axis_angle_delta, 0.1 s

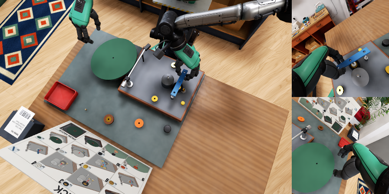R 442 -229 1050, -1 0 -100, 100 -8 -1, 48, tips 15 15 125, 24 79 126, 7 79 125, -10 40 66, -21 39 59. L 437 150 963, 16 -2 -99, -8 -100 1, 15, tips 16 -32 124, 24 -62 125, 7 -62 125, -10 -43 56, -22 -42 51. Base. Camera 745 163 1588, -25 -18 -95, -40 92 -6

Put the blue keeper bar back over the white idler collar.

right position: 0.0 0.0 0.0; gripper: 4.9; thumb: 0.0 0.0 0.0; index: 0.0 0.0 0.0; middle: 0.0 0.1 0.0; ring: 0.0 0.0 -0.1; little: 0.0 0.0 0.0
left position: 0.0 0.0 -0.7; rotation: -0.24 0.62 -0.74 0.4; gripper: 0.0; thumb: 0.1 -1.8 -0.5; index: -0.1 0.8 -0.3; middle: -0.1 0.8 -0.3; ring: 0.0 0.0 0.0; little: 0.0 0.0 0.0
base: 0.0 0.0 0.0
